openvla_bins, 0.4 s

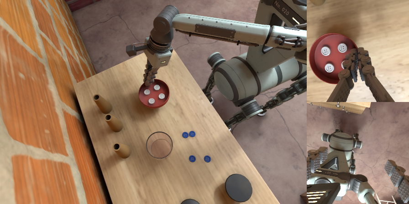R 173 -431 493, 10 40 91, -40 -82 40, 116. L -19 -80 666, -21 52 83, -44 -81 40, 2. Camera 641, -10 -40 -91

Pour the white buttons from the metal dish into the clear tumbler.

128 128 128 128 128 128 255 127 127 121 128 127 125 0
